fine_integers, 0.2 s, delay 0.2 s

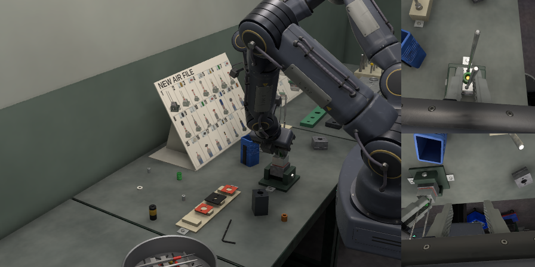R 425 -247 183, -47 9 -88, -18 -98 0, 47. L 363 -117 102, -13 -66 -74, -98 18 0, 14. Base. Camera 77 1126 721, 36 -84 -41, -92 -39 -2
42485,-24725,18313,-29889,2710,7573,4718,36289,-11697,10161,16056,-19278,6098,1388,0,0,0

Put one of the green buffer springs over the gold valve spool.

44452,-19804,16431,-29827,2606,7880,4718,36231,-11725,10104,16066,-19276,6083,2889,3,5,0
